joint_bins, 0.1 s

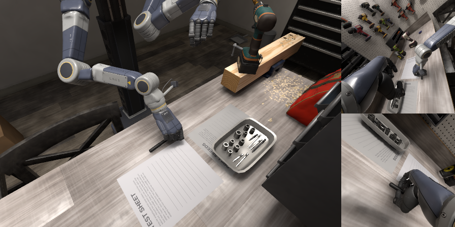R joints 34 47 -72 72 24 -58 34, 615 -160 -7, 1 1 -100, 100 4 1, 0, tips 17 37 103, 19 59 105, 6 44 67, -10 40 59, -21 40 54. L joints -48 68 59 99 -4 -109 -70, 528 6 278, 27 -28 -92, -44 82 -37, 17, tips 16 -24 106, 17 -70 107, 6 -43 74, -10 -40 66, -21 -39 60. Torso joints 599. Camera 917 -413 573, -52 42 -75, 62 78 0

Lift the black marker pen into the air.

129 129 128 129 129 127 126 0 128 126 129 128 129 129 128 128 128 128 129 127 128 128 128 129 128 128 127 129 127 126 46 128 128 128 128 128 128 128 128 128 128 128 128 128 128 128 128
